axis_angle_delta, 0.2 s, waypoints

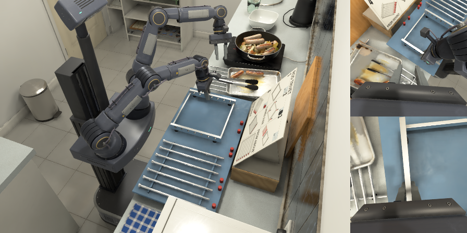R 427 314 82, 24 0 -97, -1 -100 0, 12. L 451 442 263, 24 -43 -87, -87 -49 0, 34. Base. Camera 744 -814 1164, -29 62 -73, 92 38 -5

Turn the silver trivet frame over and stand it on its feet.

right rotation: 0.88 0.15 0.45 0.8; gripper: 2.5
left position: 0.1 0.0 0.0; rotation: -0.96 -0.07 0.26 0.3
base: 0.1 0.0 0.1
